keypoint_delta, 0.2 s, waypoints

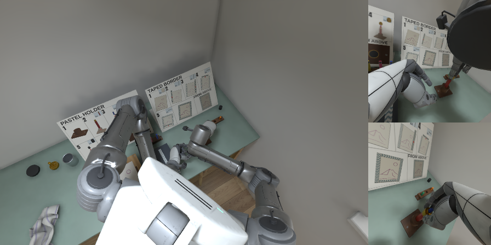R 118 1028 482, -1 100 0, 56 1 83, 16, tips 16 33 134, 27 63 135, 7 65 136, -11 47 60. L 29 1027 380, 70 64 31, 41 0 -91, 13, tips 15 -30 134, 17 -71 136, 7 -47 80, -11 -43 71. Base. Camera 1139, 0 88 47, 100 0 0

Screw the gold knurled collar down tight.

R500501500508500515497499484t503529489i497488495m499488494r500499500 L501499499498501506501501498t500500500i500500500m501501499r500499499 B500500500
